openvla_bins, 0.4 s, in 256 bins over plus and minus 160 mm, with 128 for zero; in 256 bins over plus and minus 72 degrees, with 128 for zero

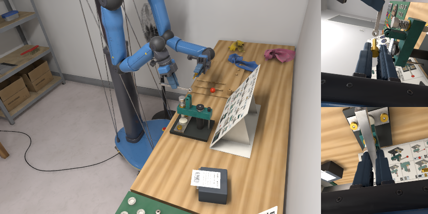R 73 -109 1245, 39 81 44, 47 -58 67, 11. L 194 -181 1321, -42 59 -69, 9 78 62, 14. Base. Camera 1717, -10 -78 -61

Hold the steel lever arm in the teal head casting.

123 136 121 128 123 125 0 119 184 113 128 128 128 0 128 128 128
